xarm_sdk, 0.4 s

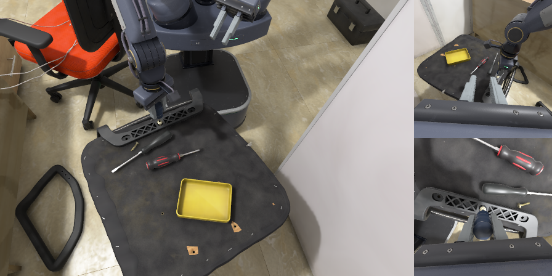R 450 -273 630, 0 0 -100, 59 -81 0, 30. L 399 -77 836, 56 -59 -57, -73 -69 0, 26. Camera 943 -277 1275, -48 17 -86, 25 97 6
right.set_servo_cartesian([450.3, -272.5, 630.5, 179.7, 0.0, 36.1])
right.set_gripper_position(234)
left.set_servo_cartesian([399.2, -77.3, 836.5, 179.9, -54.9, -46.5])
left.set_gripper_position(204)

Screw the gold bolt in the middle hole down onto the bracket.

right.set_servo_cartesian([450.1, -273.2, 627.6, 180.2, 0.1, -17.1])
right.set_gripper_position(0)
left.set_servo_cartesian([399.3, -77.3, 836.5, 180.0, -55.0, -46.6])
